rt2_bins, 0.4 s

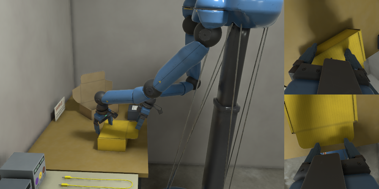R 360 -60 109, 34 0 -94, 0 -100 0, 80. L 565 -46 81, -2 -28 -96, -60 -76 24, 94. Base. Camera 317 1309 798, 2 -94 -34, -100 -4 4

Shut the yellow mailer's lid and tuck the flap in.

0 132 127 100 128 135 127 39 128 126 127 129 129 127 0 128 128 128
